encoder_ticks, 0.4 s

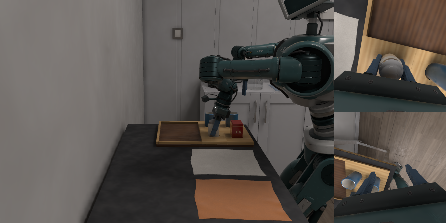R joints 96 85 -98 127 -91 88 -94, 333 -352 152, 1 -1 -100, -69 -72 0, 82. L joints 89 3 -112 100 -112 77 -60, 396 -36 44, 29 9 -95, 29 -96 0, 48. Torso joints 393. Base. Camera 120 1511 543, 29 -92 -25, -95 -30 0
3140,3019,935,3496,1010,3051,975,82,3056,2077,776,3189,777,2927,1371,48,393,0,0,2048

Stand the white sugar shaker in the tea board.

3139,3019,935,3494,1010,3050,973,82,3052,2068,776,3177,778,2928,1373,39,392,0,0,2048
